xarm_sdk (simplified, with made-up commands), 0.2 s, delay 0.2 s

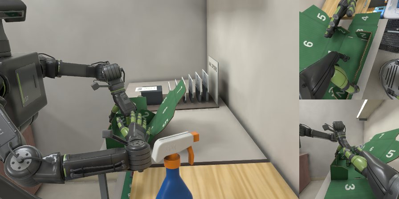R 465 -149 869, -51 65 -56, 38 75 54, 46, tips 69 88 86, 33 143 97, 5 154 102, -22 142 101, -48 120 87. L 434 3 854, -28 18 -94, -76 56 33, 94, tips 15 7 123, 24 -102 125, 6 -101 124, -10 -40 66, -21 -39 60. Base. Camera 606 -1010 1272, -4 96 -29, 100 3 -7
right.set_servo_cartesian([465.1, -149.2, 869.5, 136.4, -38.9, -175.7])
right.set_gripper_position(406)
right.move_thumb(69.1, 87.7, 86.3)
right.move_index(33.5, 143.2, 97.0)
right.move_middle(5.4, 153.9, 101.9)
right.move_ring(-22.4, 141.6, 101.3)
right.move_little(-47.6, 119.8, 87.4)
left.set_servo_cartesian([434.2, 3.2, 853.7, 160.7, -0.7, -126.0])
left.set_gripper_position(831)
left.move_thumb(15.2, 7.4, 122.8)
left.move_index(23.8, -102.2, 125.4)
left.move_middle(6.2, -100.6, 124.1)
left.move_ring(-9.9, -40.3, 65.8)
left.move_little(-21.5, -38.8, 59.9)
base.move(0.0, 0.0, 0.0)

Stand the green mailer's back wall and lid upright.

right.set_servo_cartesian([462.0, -149.3, 861.2, 137.1, -40.3, -175.6])
right.move_thumb(69.0, 87.1, 86.7)
right.move_index(33.9, 144.7, 95.1)
right.move_middle(5.4, 155.4, 100.0)
right.move_ring(-23.0, 146.1, 95.3)
right.move_little(-50.5, 122.2, 81.7)
left.set_servo_cartesian([432.8, 5.7, 836.2, 157.8, -1.5, -126.4])
left.set_gripper_position(850)
left.move_thumb(12.4, 5.4, 122.9)
left.move_index(24.1, -110.2, 121.1)
left.move_middle(8.3, -127.1, 119.2)
left.move_ring(-9.9, -40.6, 66.5)
left.move_little(-20.9, -39.3, 60.0)
base.move(0.0, -0.1, 0.0)
